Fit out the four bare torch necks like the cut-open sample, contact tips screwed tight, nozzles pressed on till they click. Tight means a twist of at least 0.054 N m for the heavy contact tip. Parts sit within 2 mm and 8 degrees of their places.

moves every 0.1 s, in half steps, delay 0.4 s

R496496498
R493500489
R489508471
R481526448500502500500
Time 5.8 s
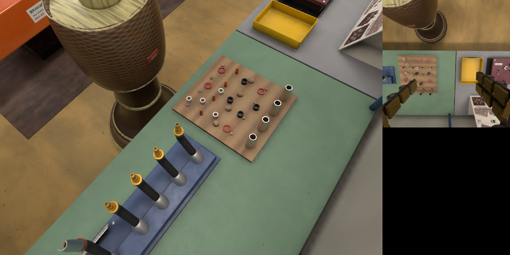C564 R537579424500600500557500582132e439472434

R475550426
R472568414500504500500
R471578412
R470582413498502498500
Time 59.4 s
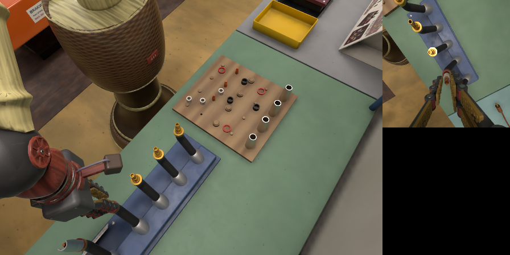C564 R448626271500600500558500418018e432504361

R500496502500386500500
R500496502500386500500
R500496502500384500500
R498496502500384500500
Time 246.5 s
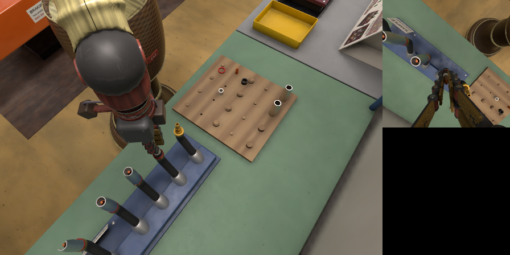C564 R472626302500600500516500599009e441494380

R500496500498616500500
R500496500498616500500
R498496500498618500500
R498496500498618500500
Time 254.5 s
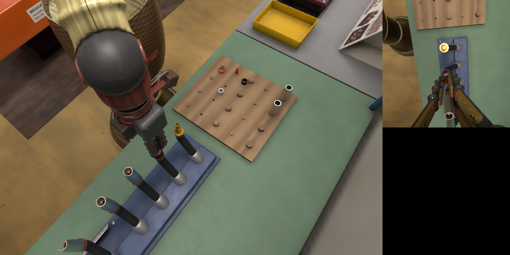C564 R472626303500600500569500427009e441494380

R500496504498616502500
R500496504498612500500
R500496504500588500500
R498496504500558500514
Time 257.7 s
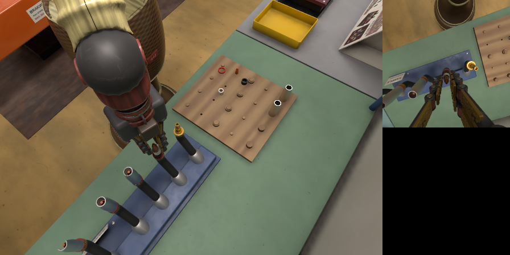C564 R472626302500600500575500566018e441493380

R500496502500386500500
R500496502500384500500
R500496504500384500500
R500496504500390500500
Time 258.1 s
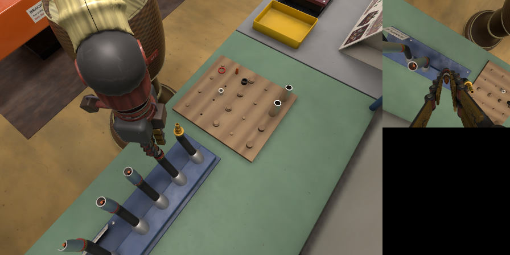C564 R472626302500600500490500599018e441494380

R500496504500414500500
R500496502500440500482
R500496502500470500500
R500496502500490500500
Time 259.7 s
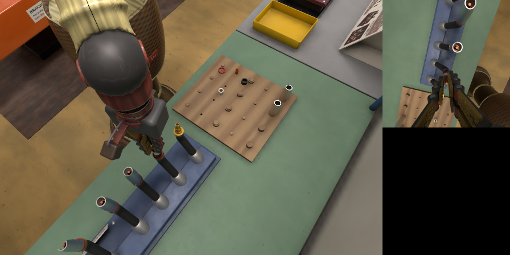C564 R472626302499600500406499535008e441494380

R500496502500616500500
R500496502500616500500
R498496502498616500500
R498496502498616500500
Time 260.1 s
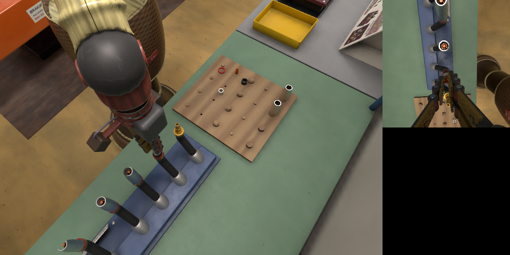C564 R472626302500600500429500571008e441494380

R498496502500616500500
R498496502500616500500
R500496504498616500500
R500496504498616500500
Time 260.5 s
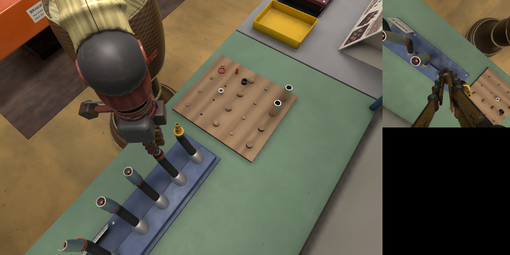C564 R472626302499600500505500600008e441494380

R500496504498614500500
R500496504498614500500
R500496504498616500500
R500496504498616500500
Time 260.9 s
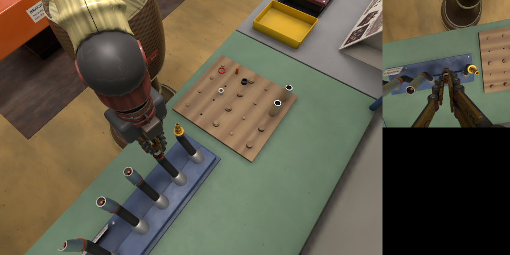C564 R472626302499600500579500562008e441494380

R500496504500614500500
R500496504500614500500
R502496504498616500500
R502496504498616500500
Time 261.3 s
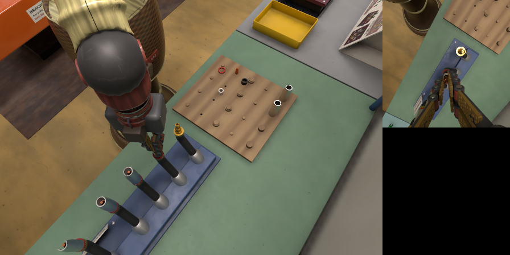C564 R472626303500600500598500482008e441494380

R502496502498614498500
R502496502498614498500
R502496502498616500500
R502496502500616500500
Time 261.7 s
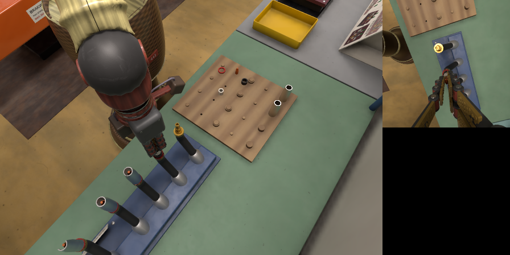C564 R472627303499600500543501410007e441494380

R502496502498610500500
R500494502498586500500
R500494502498560500514
R500494502498532500511
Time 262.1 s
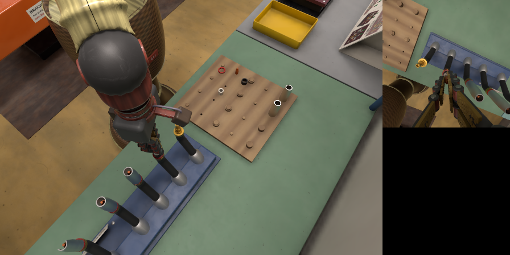C564 R472627303499600500471500404006e441494380

hold
hold
hold
R500496502
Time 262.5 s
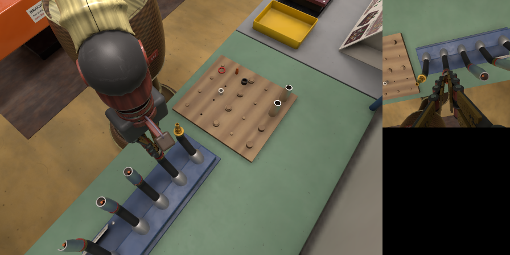C564 R472627303500600500424500435006e441494380

hold
hold
R498496504500492500500
R498496504500452500500
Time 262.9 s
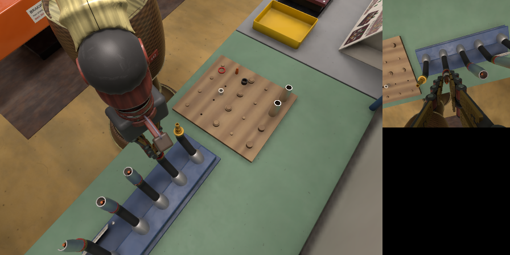C564 R473626302500600500423500436018e441494381

R498496504500410500500
R498498504502390500500
R498498504502386500500
R498496502500386500500
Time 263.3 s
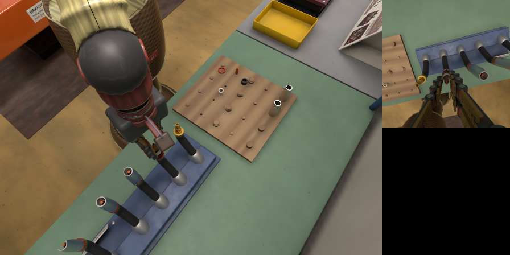C564 R472626302500600500427500432018e441494381

R498496502500386500500
R498496504500384500500
R498496504500384500500
R498496502500386500500
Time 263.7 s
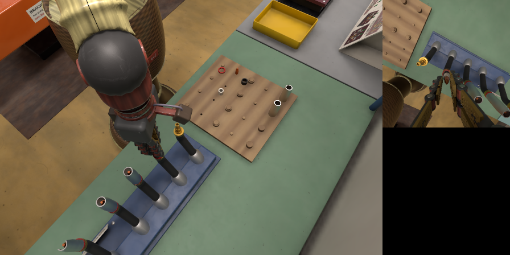C564 R472627303500600500498500400018e441494380

R498496502502386500500
R498496502502384500500
R498496502500384500500
R500498502500386500500
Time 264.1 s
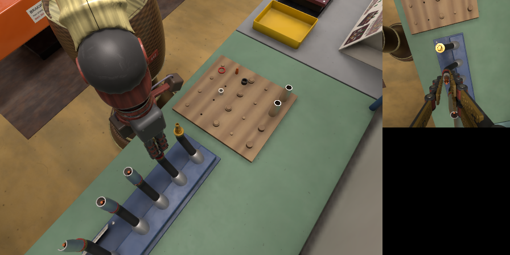C564 R472626303500600500580500440018e441493381

R500496502500386500500
R500496502500386500500
R498496502500386500500
R498498502500384500500
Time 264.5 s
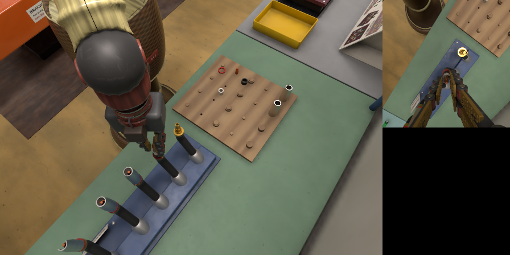C564 R472626302500600500598500520018e441494381

R500496502500384500500
R500496502500386500500
R500496502500386500500
R500496502500384500500
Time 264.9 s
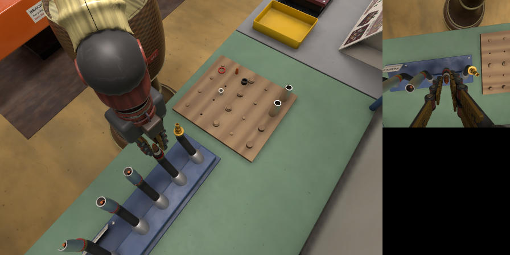C564 R472626302500600500550500586018e441494380

R502496502500384500500
R502496504500386500500
R500496504500390500500
R500496504500412500500
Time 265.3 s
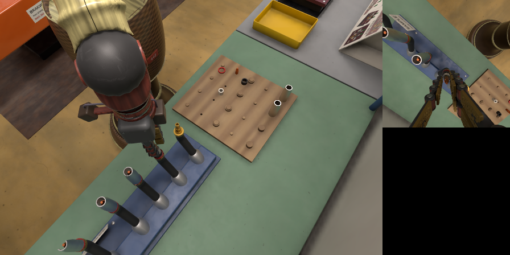C564 R472626302500600500469500595018e441494380

R498496502500440500482
R498496502500470500500
hold
hold
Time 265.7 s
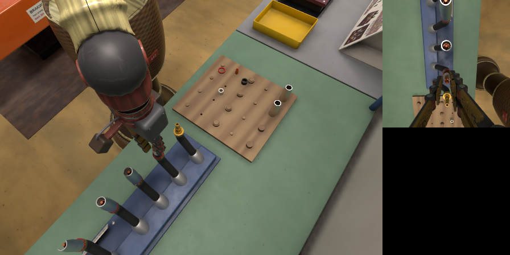C564 R472626302500600500415500552018e441494380

hold
hold
hold
R500496502
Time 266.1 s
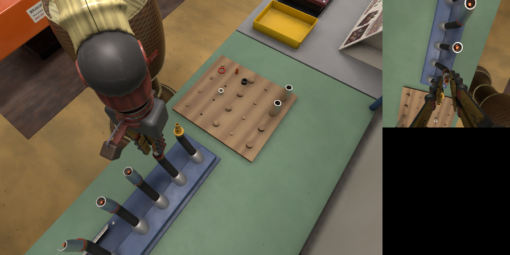C564 R472626302500600500406500535017e441494380

hold
hold
hold
hold
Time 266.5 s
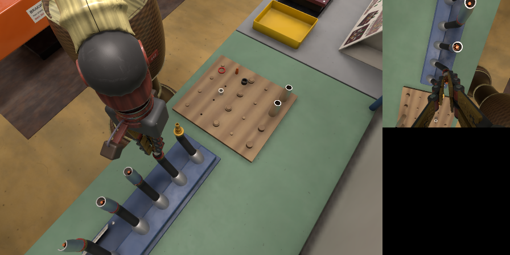C564 R472626302500600500406499535008e441494380

R500496502500544500500
R498496502500590500500
R498496502498610500500
R498496502498612500500
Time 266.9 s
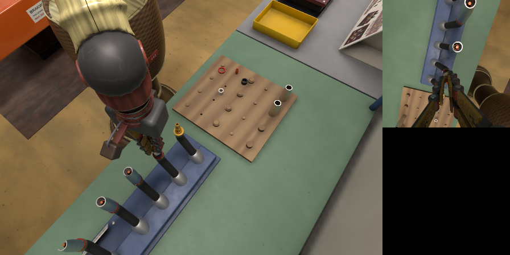C564 R472626302500600500406500535007e441494380

R498496502500612500500
R498496502500610500500
R498496502500610502500
R498496504500612500500
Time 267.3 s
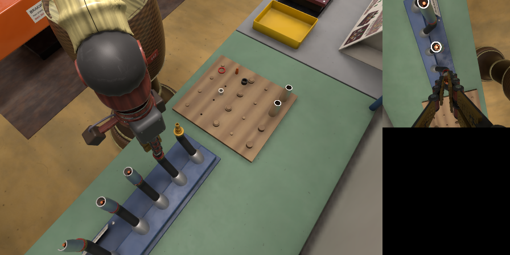C564 R472627302500600500453500588006e441494380

R498496504500612500500
R498496504500612500500
R498496504500612500500
R500496504500612500500
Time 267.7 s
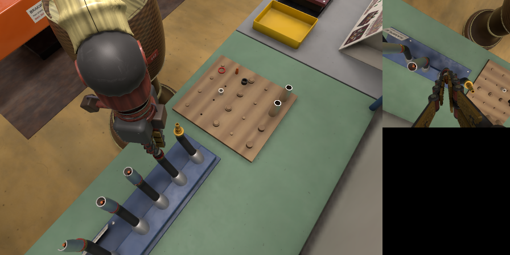C564 R472627302500600500522500597006e441494380

R500496504500612500500
R500496504500610500500
R500496504500610500500
R500496504500612500500
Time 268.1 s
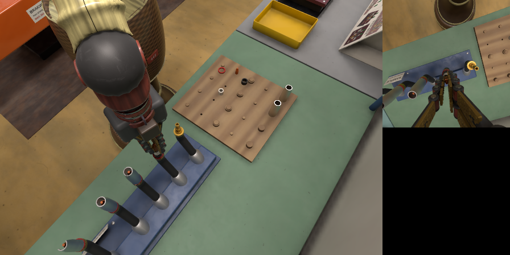C564 R472627302500600500587500550006e441494380

R500496504498612500500
R502496504498612500500
R502496504500612500500
R502496504500612500500
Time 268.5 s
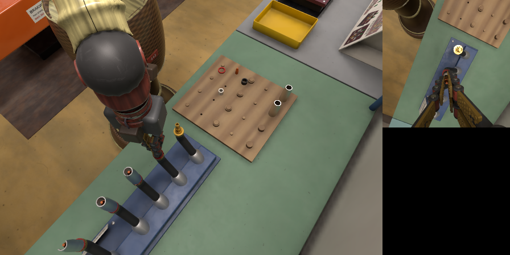C564 R472627302500600500596500471006e441494380

R502496502498612500500
R502496502498608500500
R502496502500592500500
R502496502500574500500
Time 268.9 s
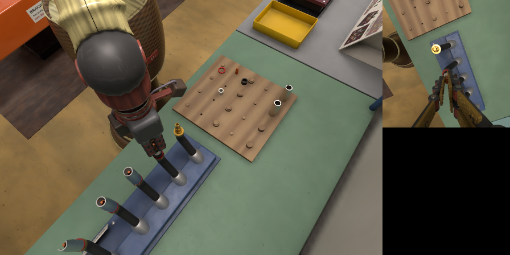C564 R472627303500600500535500406006e441494380

R500496502498556500500
R500496502498540500500
R500496502500520500500
R498496502500494500500
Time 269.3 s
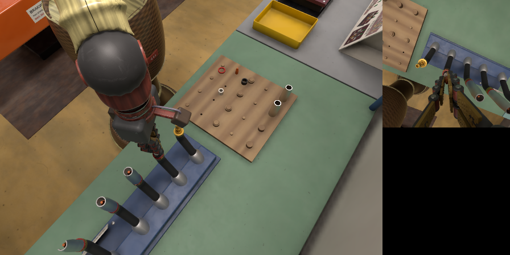C564 R472627303500600501474501404006e441494380

hold
hold
hold
hold
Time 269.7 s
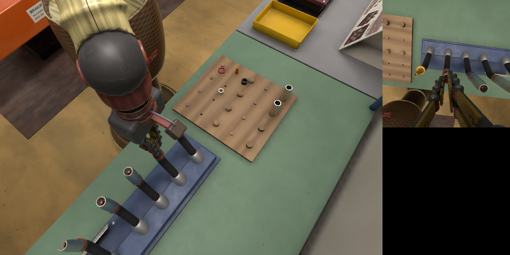C564 R472627303500600501455500411006e441494380

R500496502498508500500
R500496502498518500500
R500496502498524500500
R500496502500498500500
hold
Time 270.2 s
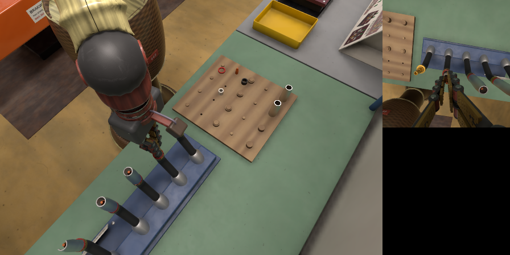C564 R472627303500600500456500410006e441494380

hold
hold
hold
R500496502498500500515
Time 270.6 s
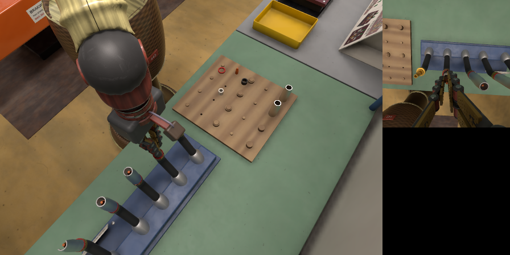C564 R472627303500600500450500413007e441494380

R500496502498500500514
hold
R500496502500500500500
hold
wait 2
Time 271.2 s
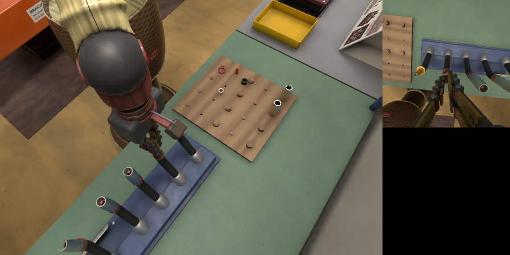C564 R472627303500600500452500412006e441494380

hold
hold
R498498504
hold
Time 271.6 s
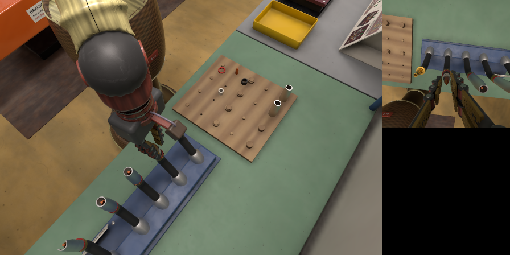C564 R472627302500600500452500412021e441494380

hold
hold
hold
hold
